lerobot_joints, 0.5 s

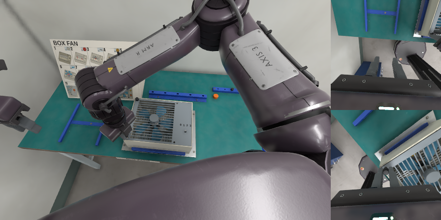R joints 103 1 -110 101 -69 9 -26, 372 59 132, 0 0 -100, 58 -82 0, 14. L joints 149 58 -134 122 -83 27 -60, 397 284 297, 0 0 -100, -42 -91 0, 33. Torso joints 754. Base. Camera 121 -20 650, 51 -17 -85, -32 -95 0
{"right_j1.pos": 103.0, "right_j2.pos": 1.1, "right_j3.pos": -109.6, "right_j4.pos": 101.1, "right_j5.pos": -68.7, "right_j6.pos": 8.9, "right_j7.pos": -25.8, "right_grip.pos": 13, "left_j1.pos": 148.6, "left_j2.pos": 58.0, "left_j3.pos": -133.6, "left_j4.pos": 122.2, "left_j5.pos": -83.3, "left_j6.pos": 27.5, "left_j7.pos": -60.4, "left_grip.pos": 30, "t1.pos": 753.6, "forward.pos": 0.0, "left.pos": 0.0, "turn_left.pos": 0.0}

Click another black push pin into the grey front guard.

{"right_j1.pos": 101.6, "right_j2.pos": 0.5, "right_j3.pos": -110.8, "right_j4.pos": 100.2, "right_j5.pos": -67.7, "right_j6.pos": 7.6, "right_j7.pos": -26.2, "right_grip.pos": 0, "left_j1.pos": 148.6, "left_j2.pos": 58.1, "left_j3.pos": -133.7, "left_j4.pos": 122.1, "left_j5.pos": -83.3, "left_j6.pos": 27.5, "left_j7.pos": -60.5, "left_grip.pos": 30, "t1.pos": 753.5, "forward.pos": -0.1, "left.pos": 0.2, "turn_left.pos": 0.0}
